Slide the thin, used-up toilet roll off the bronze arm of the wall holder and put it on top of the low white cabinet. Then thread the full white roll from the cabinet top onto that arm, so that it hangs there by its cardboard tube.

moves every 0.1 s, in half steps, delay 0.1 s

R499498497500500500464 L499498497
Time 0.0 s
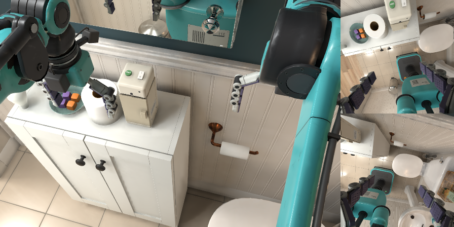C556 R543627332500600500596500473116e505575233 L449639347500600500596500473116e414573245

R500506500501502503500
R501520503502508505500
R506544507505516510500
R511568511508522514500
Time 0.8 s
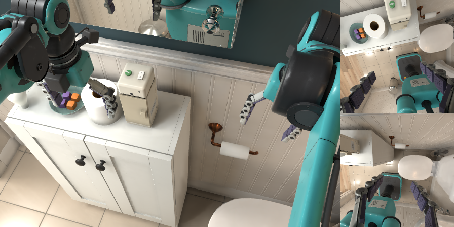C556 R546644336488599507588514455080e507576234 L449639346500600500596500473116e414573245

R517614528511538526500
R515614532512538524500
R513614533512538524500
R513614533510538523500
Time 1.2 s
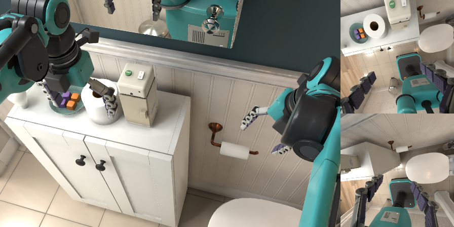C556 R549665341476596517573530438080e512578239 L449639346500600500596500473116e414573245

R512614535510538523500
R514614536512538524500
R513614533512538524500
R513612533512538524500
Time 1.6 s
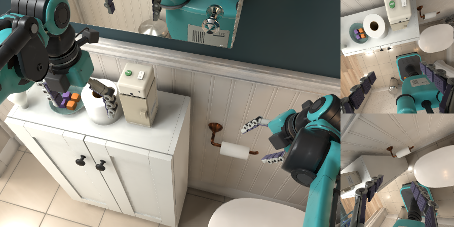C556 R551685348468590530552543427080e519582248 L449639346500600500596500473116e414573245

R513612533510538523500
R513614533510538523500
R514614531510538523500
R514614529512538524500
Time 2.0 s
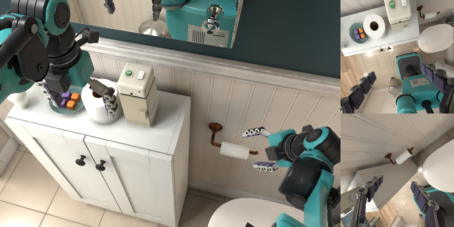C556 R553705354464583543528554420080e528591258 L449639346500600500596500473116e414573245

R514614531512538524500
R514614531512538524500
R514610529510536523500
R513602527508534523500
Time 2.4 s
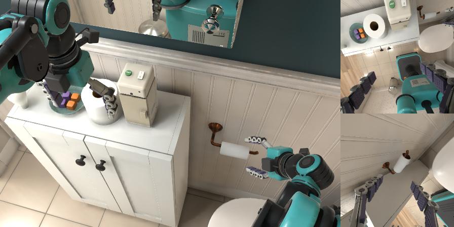C556 R556725359464574557501562421080e538604269 L449639346500600500596500473116e414573245

R511586521508528518500
R507564516505522515500
R505540508503514508500
R500518504
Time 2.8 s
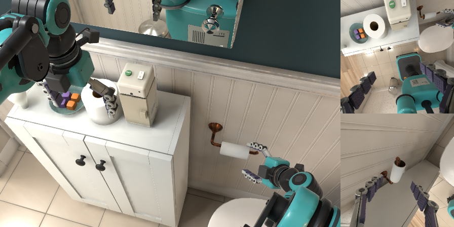C556 R558740363466567566482564425080e546619277 L449639346500600500596500473116e414573245

hold
R498498499500502500500
hold
L498496499
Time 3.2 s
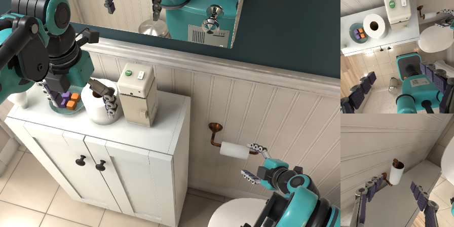C556 R558742364467566567480564426080e546622278 L449639346500600500596500473116e414573245

R497498501
R494504509
R488512519
R481524533
R474532544
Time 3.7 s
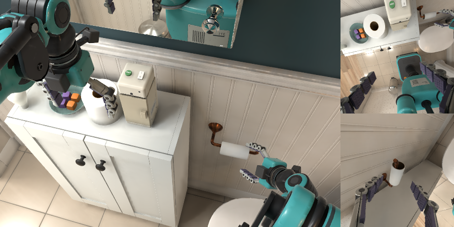C556 R557743366467566567479564426080e546623279 L449639346500600500596500473116e414573245

R473538547
R473540547
R474540546
R475538542
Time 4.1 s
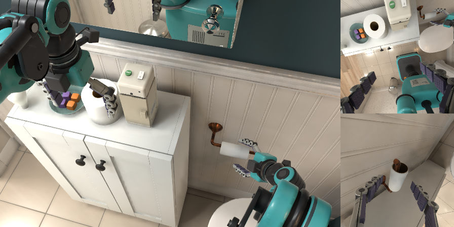C556 R553750374467566567479564426080e544630284 L449639347500600500596500473116e414573245

R480532535
R485524526
R490512515
hold
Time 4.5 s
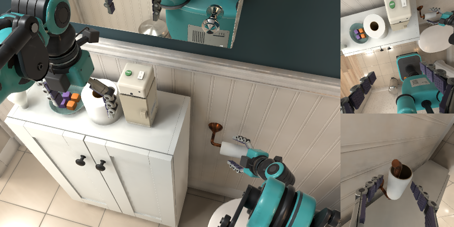C556 R549756380467566567479564426080e542637288 L449639347500600500596500473116e414573245

hold
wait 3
R498494499
hold
hold
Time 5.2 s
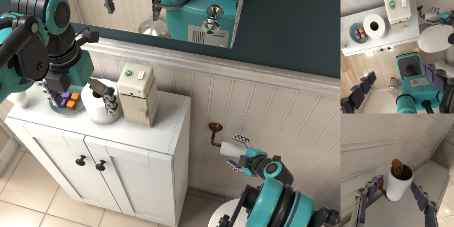C556 R549756380467566567479564426080e541638289 L449639347500600500596500473116e414573245

hold
R501496498500500500461
hold
hold
R498496499
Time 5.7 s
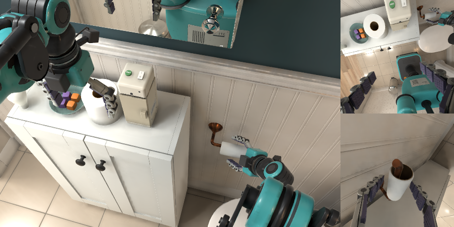C556 R549756380467566567479564426067e541638288 L449639347500600500596500473116e414573245

hold
R498496499
R501494498
R506482496
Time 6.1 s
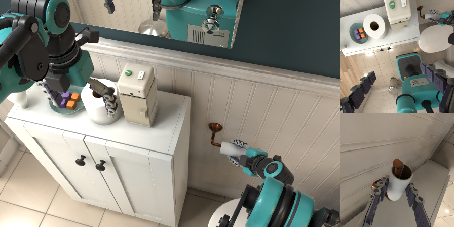C556 R549756380467566567479564426043e541638288 L449639346500600500596500473116e414573245

R518472492
R536468486
R556474479
R576484476
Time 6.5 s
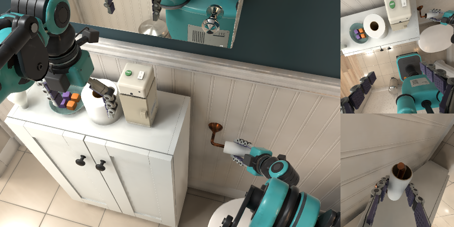C556 R553752379467567567479564426042e542635287 L449639346500600500596500473116e414573245

R589492475
R594496473
R597496471
R598496470
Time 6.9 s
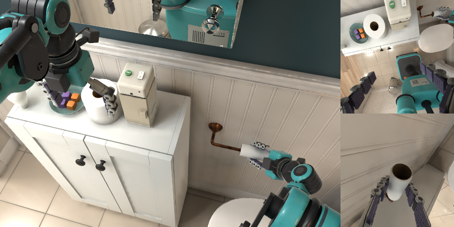C556 R568751375467566567479564426042e549636282 L449639347500600500596500473116e414573245

R593494470
R580482471500500496500
R558466471502500490500
R531436469502498479500
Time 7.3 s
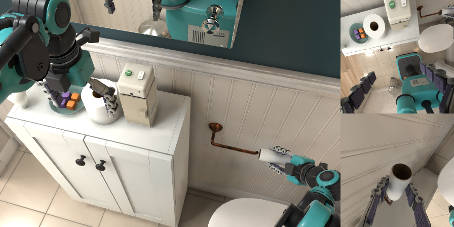C556 R584750369468567567481565426042e557637276 L449639347500600500596500473116e414573245

R505412465503496471500
R471396465501494464500
R441394470501492460500
R413400477502490458500
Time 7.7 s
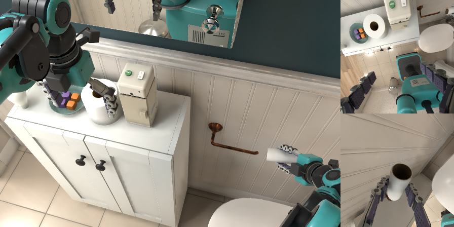C556 R583736364477571567493567426042e553624273 L449639346500600500596500473116e414573245

R395410483502488458500
R387416486502488458500
R387418488501488460500
R385418487501488460500
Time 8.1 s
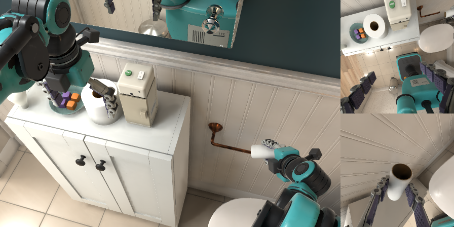C556 R566722362491574566515567427042e538603268 L449639346500600500596500473116e414573245

R385418487503488460500
R384420489503486460500
R382422488503486460500
R380424488503486460500
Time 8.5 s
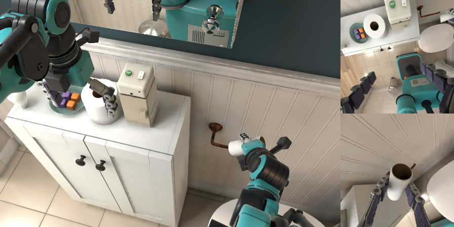C556 R545707360505575566538560430042e517587258 L449639346500600500596500473116e415573245

R379428485503484460500
R377432484503484460500
R375438485503482460500
R373444485504480463500
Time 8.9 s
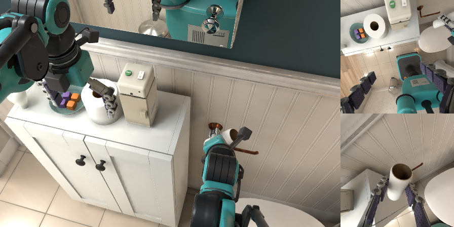C556 R527697357515572568555551434042e506581250 L449639346500600500596500473116e415573245

R370448486504480463500
R370454488504480463500
R367462495503480460500
R366472508503480460500
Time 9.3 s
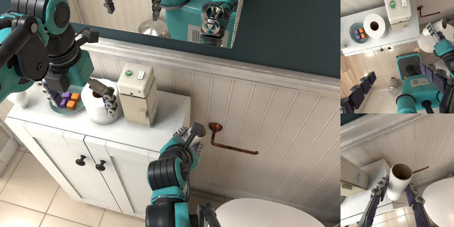C556 R505689355523567571572537441042e497577241 L449639347500600500596500473116e415573245

R365482520503480458500
R368492534503482458500
R373502545503484458500
R385510552504486463500
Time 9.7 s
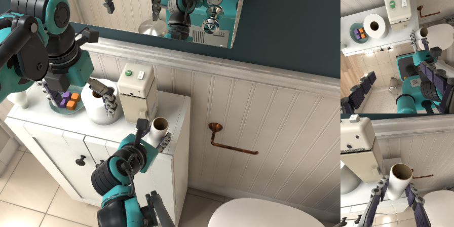C556 R482686359531559575585518450042e488579245 L449639347500600500596500473116e415573245

R402514552503488469500
R427514544503490475500
R449510532500494483500
R472504517500496489500
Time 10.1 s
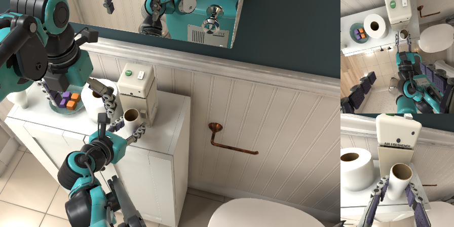C556 R466689368536551578590503456042e477586256 L448639347500600500596500473116e415573245

hold
hold
hold
hold
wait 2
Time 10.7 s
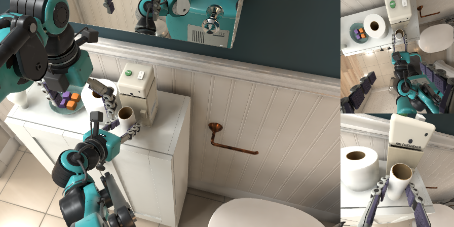C556 R464690369537550578590500457042e474589259 L449639347500600500596500473116e415573245

hold
R503508497
R503520497
R503530499502502501500
R503532499
R501522498
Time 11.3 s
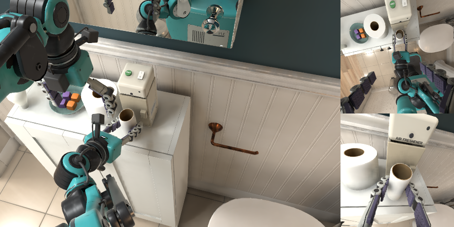C556 R464693369537550578590500457042e473590261 L449639347500600500596500473116e415573245

hold
hold
hold
hold
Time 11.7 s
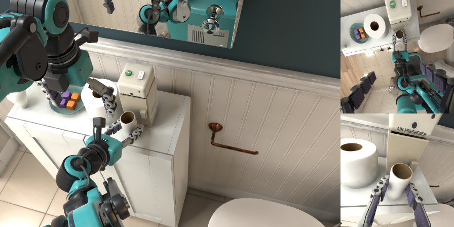C556 R464696369538549578590500457042e472592263 L449639347500600500596500473116e415573245

R501498496499500502538
hold
hold
R501498498500500500500
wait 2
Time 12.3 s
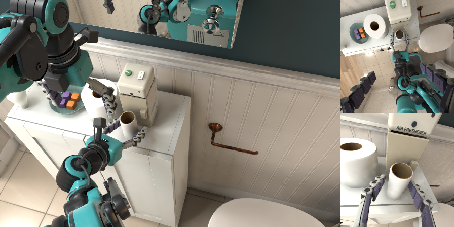C556 R464696369537550578590501457080e472592263 L449639347500600500596500473116e415573245

R498494493
R494486483
R485476466
R479464449
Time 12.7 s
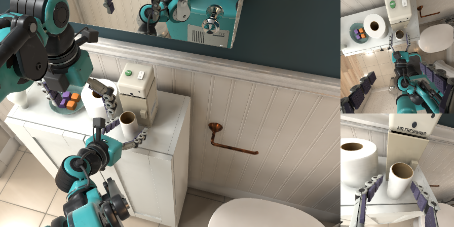C556 R463695369537550578590500457080e472592262 L449639347500600500596500473116e415573245

R471460442
R464460443501502498500
R453468462503508497500
R437478490506516496500
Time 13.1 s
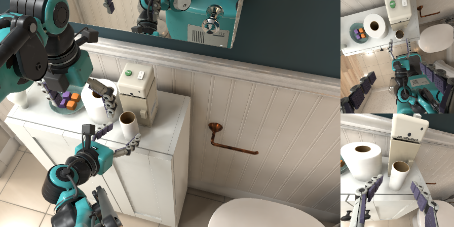C556 R459690360538550578590500456080e472587255 L449639346500600500596500473116e415573245

R420490518508524495500
R404496536509530493500
R398500548510532491500
R396502556510534491500
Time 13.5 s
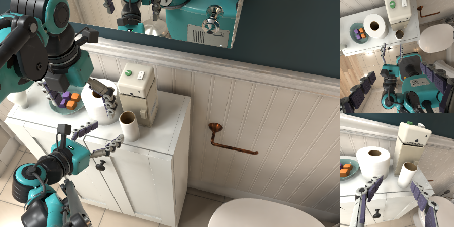C556 R447687361548546575584499446080e463592257 L449639347500600500596500473116e415573245

R412502565512534492500
R436502571512532492500
R459500568509528493500
R476500555508520495500
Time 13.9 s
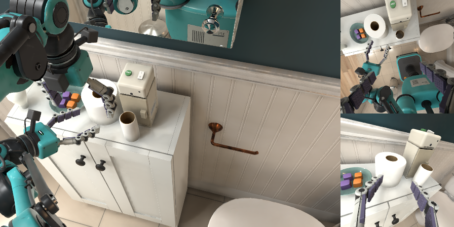C556 R431688372565539566571499430080e449609267 L448639347500600500596500473116e415573245

R488498536505514498500
R497496518
hold
R502496501
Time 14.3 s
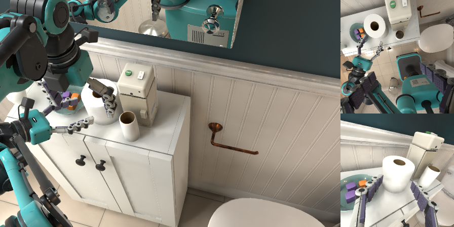C556 R427689380572535559564500423080e445621273 L449639347500600500596500473116e414573245

hold
hold
R501496498500500500536
hold
hold
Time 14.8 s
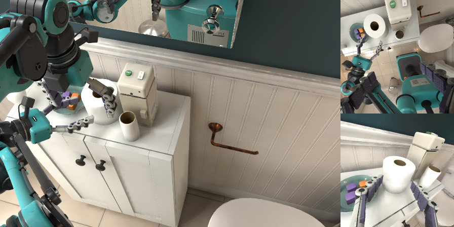C556 R427689380572535560564500423080e445621273 L449639347500600500596500473116e415573245

hold
hold
hold
R506500502
R515504510
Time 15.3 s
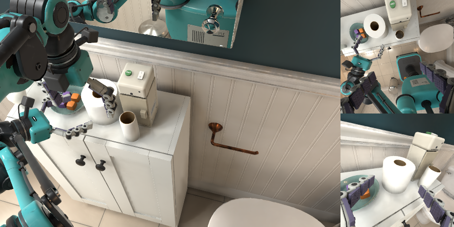C556 R427689380572535559564500423116e445621273 L449639347500600500596500473116e415573245

R528508522503498499500
R539514532
R546518537
R549520539
